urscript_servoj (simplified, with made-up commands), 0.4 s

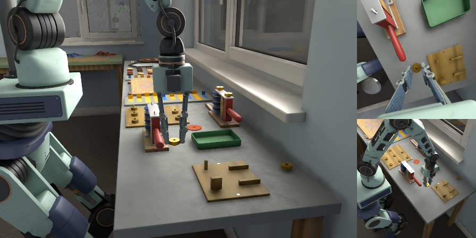R joints 41 26 20 129 -20 26 -91, 369 -150 94, 1 -1 -100, 100 -7 1, 28. Torso joints 336. Base. Camera 268 -857 384, 15 93 -33, 99 -16 -1
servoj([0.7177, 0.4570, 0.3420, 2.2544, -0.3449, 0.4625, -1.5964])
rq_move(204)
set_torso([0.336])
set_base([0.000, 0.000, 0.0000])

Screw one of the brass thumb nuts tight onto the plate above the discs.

servoj([0.6574, 0.2517, 0.4790, 2.3352, -0.2082, 0.5867, -1.5404])
rq_move(214)
set_base([0.000, 0.000, 0.0001])
